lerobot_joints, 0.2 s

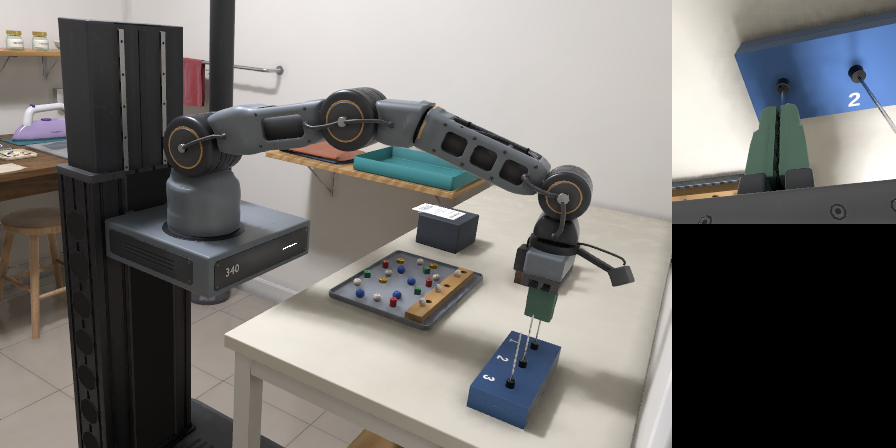R joints -8 67 39 0 74 8, 689 85 99, 0 0 -100, 0 -100 0, 1. Torso joints 495. Base. Camera 829 -760 477, -50 81 -32, 84 54 8
{"j1.pos": -7.7, "j2.pos": 67.3, "j3.pos": 39.1, "j4.pos": 0.0, "j5.pos": 73.9, "j6.pos": 7.7, "grip.pos": 1, "t1.pos": 495.1, "forward.pos": 0.0, "left.pos": 0.0, "turn_left.pos": 0.0}

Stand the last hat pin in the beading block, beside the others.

{"j1.pos": -7.7, "j2.pos": 67.3, "j3.pos": 39.3, "j4.pos": 0.1, "j5.pos": 73.7, "j6.pos": 7.7, "grip.pos": 27, "t1.pos": 495.0, "forward.pos": 0.0, "left.pos": 0.0, "turn_left.pos": 0.0}
